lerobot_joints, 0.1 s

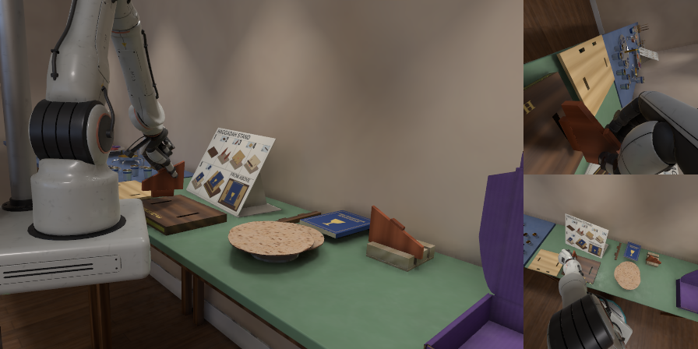R joints -69 20 124 -2 -18 -45, 299 583 134, 59 24 -77, -38 93 -1, 6, tips 22 54 175, 34 82 177, 10 81 177, -14 61 80, -31 60 72. Torso joints 530. Base. Camera 148 -792 419, 33 92 -20, 94 -33 4
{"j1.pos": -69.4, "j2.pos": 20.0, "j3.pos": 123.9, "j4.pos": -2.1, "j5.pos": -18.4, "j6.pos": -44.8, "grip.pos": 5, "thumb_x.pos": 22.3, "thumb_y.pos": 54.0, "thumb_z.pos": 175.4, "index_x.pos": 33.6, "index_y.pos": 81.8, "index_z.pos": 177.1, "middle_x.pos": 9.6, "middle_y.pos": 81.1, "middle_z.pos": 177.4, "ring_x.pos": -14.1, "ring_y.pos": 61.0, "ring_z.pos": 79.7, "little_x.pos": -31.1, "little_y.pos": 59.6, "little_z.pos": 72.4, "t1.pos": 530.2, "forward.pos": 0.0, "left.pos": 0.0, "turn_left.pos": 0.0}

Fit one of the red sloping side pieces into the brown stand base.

{"j1.pos": -68.7, "j2.pos": 21.0, "j3.pos": 123.2, "j4.pos": -8.8, "j5.pos": -19.3, "j6.pos": -38.7, "grip.pos": 0, "thumb_x.pos": 23.2, "thumb_y.pos": 76.1, "thumb_z.pos": 167.3, "index_x.pos": 31.6, "index_y.pos": 70.9, "index_z.pos": 173.1, "middle_x.pos": 8.4, "middle_y.pos": 69.3, "middle_z.pos": 172.3, "ring_x.pos": -14.3, "ring_y.pos": 61.4, "ring_z.pos": 79.4, "little_x.pos": -30.6, "little_y.pos": 59.6, "little_z.pos": 72.4, "t1.pos": 530.2, "forward.pos": -0.1, "left.pos": 0.2, "turn_left.pos": 0.0}
